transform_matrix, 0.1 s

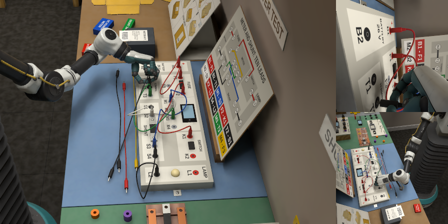R 438 -561 57, -49 -50 -71, 65 -76 9, 0, tips 17 35 107, 18 56 109, 6 45 63, -10 44 56, -22 42 50. Base. Camera -770 -922 1131, 70 17 -69, 27 -96 3
matrix: 0.583 0.645 -0.494 0.438 0.416 -0.759 -0.500 -0.561 -0.698 0.087 -0.711 0.057; gripper: 0.000; thumb: 0.017 0.035 0.107; index: 0.018 0.056 0.109; middle: 0.006 0.045 0.063; ring: -0.010 0.044 0.056; little: -0.022 0.042 0.050
base: 0.000 0.000 0.000

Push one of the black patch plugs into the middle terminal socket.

matrix: 0.599 0.639 -0.484 0.439 0.378 -0.757 -0.532 -0.559 -0.706 0.136 -0.695 0.053; thumb: 0.022 0.064 0.085; index: 0.025 0.029 0.086; ring: -0.010 0.043 0.056
